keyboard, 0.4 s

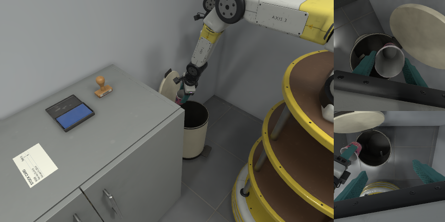R 193 611 1019, -1 100 0, 52 1 86, 110. L 68 796 899, -20 93 31, -9 -33 94, 62. Camera 1328, -2 71 70, 100 2 0

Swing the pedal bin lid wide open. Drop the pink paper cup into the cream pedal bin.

L> d34 f85 w13 i2 q1 j1 x1
